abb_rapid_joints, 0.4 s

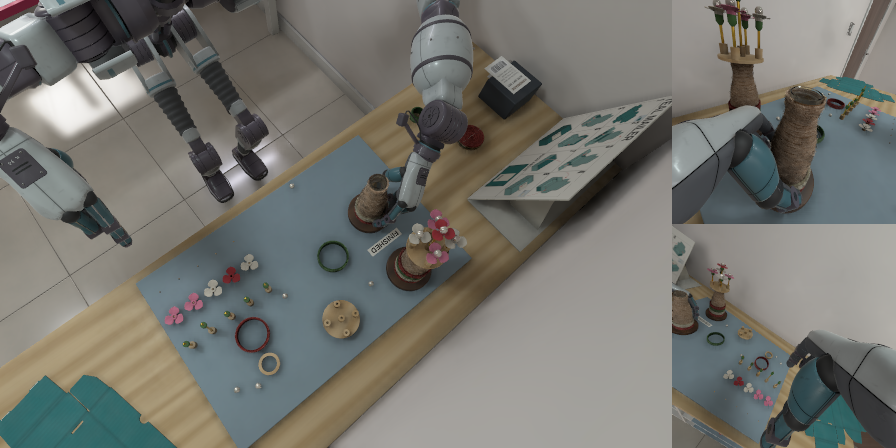R joints 148 72 -69 117 92 -96 41, 607 -345 370, -2 2 -100, 100 8 -2, 78, tips 22 -11 152, 21 120 154, 8 55 93. L joints 127 54 -96 94 124 -42 7, 790 128 62, -31 -53 -79, -87 50 1, 50, tips 22 -9 153, 21 -104 155, 9 -56 79. Torso joints 281. Base. Camera 1005 -210 949, -25 24 -94, 62 79 4
T_ROB_R: MoveAbsJ [147.7,72.2,-69.4,116.9,92.1,-95.8,41.1], vmax, fine, tool0;
T_ROB_R: g_MoveTo 78.4;
T_ROB_R: Set_thumb [21.5,-11.3,152.4];
T_ROB_R: Set_index [21.1,120.3,154.5];
T_ROB_R: Set_middle [8.4,54.7,93.3];
T_ROB_L: MoveAbsJ [126.9,53.9,-96.5,94.4,123.8,-42.3,7.4], vmax, fine, tool0;
T_ROB_L: g_MoveTo 50.4;
T_ROB_L: Set_thumb [22.0,-9.3,153.5];
T_ROB_L: Set_index [21.3,-104.5,154.7];
T_ROB_L: Set_middle [8.5,-55.7,79.1];
Set_torso [280.9];
Set_base [0.0,0.0,0.0];

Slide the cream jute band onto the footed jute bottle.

T_ROB_R: MoveAbsJ [139.5,67.0,-69.7,111.6,99.4,-86.8,30.2], vmax, fine, tool0;
T_ROB_R: g_MoveTo 66.5;
T_ROB_R: Set_thumb [21.7,-0.8,154.2];
T_ROB_R: Set_index [22.0,113.1,155.6];
T_ROB_R: Set_middle [8.4,54.7,91.7];
T_ROB_L: MoveAbsJ [127.3,54.0,-96.1,94.2,124.0,-43.0,7.4], vmax, fine, tool0;
T_ROB_L: g_MoveTo 53.3;
T_ROB_L: Set_thumb [21.9,-7.8,153.5];
T_ROB_L: Set_index [21.3,-106.8,154.7];
T_ROB_L: Set_middle [8.6,-54.9,79.7];
Set_base [0.2,0.2,0.0];
